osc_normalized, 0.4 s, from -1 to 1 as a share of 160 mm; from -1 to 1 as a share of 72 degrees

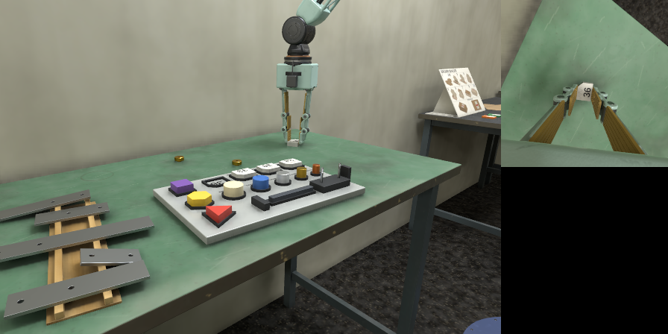R 339 -772 883, 0 0 -100, -46 89 0, 37. Base. Camera 1178 78 1153, -58 -76 -31, -80 61 0

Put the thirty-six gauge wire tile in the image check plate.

[0.141, 0.064, 0.216, 0.000, -0.001, 0.106, 0.72, 0.000, 0.000, 0.000]
